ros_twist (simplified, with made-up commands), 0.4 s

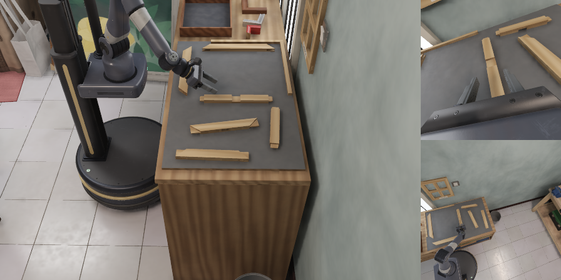R 522 -253 94, 81 1 -59, 0 -100 -1, 58. Base. Camera 550 -1663 1253, -2 69 -73, 100 2 -1

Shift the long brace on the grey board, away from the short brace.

twist: {linear: {x: 0.064, y: 0.000, z: -0.052}, angular: {x: 0.00, y: 0.00, z: 0.00}}
gripper: {position: 0.058}
cmd_vel: {linear: {x: 0.000, y: 0.000}, angular: {z: 0.000}}
